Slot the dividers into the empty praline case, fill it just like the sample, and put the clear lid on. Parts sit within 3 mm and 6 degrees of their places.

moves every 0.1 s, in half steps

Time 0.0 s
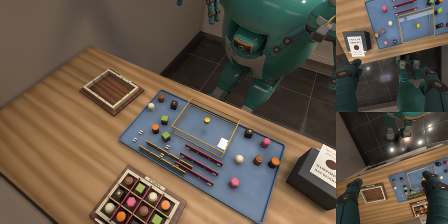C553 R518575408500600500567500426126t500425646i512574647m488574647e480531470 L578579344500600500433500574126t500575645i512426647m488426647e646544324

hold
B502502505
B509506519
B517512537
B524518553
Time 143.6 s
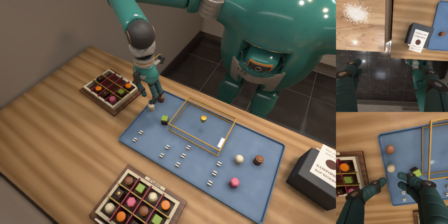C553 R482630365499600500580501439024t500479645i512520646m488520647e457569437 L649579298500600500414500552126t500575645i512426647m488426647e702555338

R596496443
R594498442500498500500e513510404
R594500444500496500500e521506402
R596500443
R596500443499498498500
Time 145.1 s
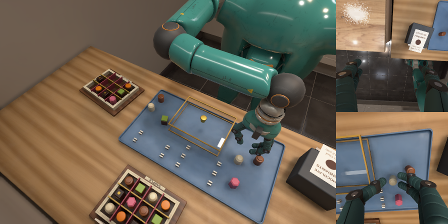C553 R558634320499600501583501445024t500479645i512520646m488520647e499577367 L649579298500600500414500552126t500575645i512426647m488426647e702555337

R570524457499498498500e571506468
R547524470
R527520483
R511514494
hold
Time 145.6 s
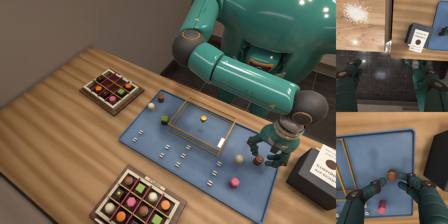C553 R567639314500600501584500446024t500479645i512520646m488520647e511579362 L649579298500600500414500552126t500575645i512426647m488426647e702555338

hold
hold
R499504503t500499500i500501500m500501500
R499510503498500501500
R499516503
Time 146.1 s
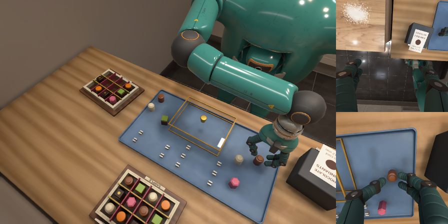C553 R567640314499600500584500446026t500478645i512521646m488521647e511580362 L649579298500600500414500552126t500575645i512426647m488426647e702555338

R499520503
R498518501
R500512500
hold
R500502500
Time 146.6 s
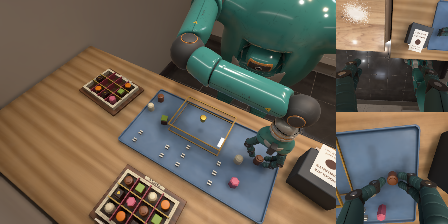C553 R567643315499600500584500446026t500478645i512521646m488521647e510582362 L649579298500600500414500552126t500575645i512426647m488426647e702555338

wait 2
Rt500503500i500496500m500495500
Rt500504500i500495500m500494500
Rt500504500
Rt500504500i500495500m500494499
Rt500501500i500499500m500498499
